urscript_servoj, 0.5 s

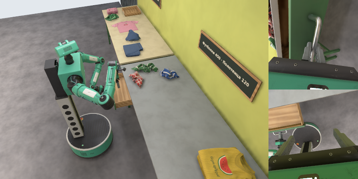R joints 103 55 -80 127 104 -100 74, 446 -223 1139, 8 0 -100, 0 -100 0, 110. L joints 47 33 -130 122 -31 -101 32, 342 150 717, 85 0 -52, -52 -1 -85, 12. Torso joints 650. Base. Camera 345 -1604 2297, 13 73 -68, 97 -23 -6
servoj([1.7953, 0.9543, -1.4007, 2.2120, 1.8102, -1.7493, 1.2835]) # right
rq_move(0) # right
servoj([0.8283, 0.5841, -2.2704, 2.1366, -0.5346, -1.7640, 0.5611]) # left
rq_move(228) # left
set_torso([0.650])
set_base([0.000, 0.000, 0.0000])

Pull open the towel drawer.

servoj([0.8085, 0.5843, -2.2754, 2.1442, -0.5473, -1.7863, 0.5597]) # left
rq_move(255) # left
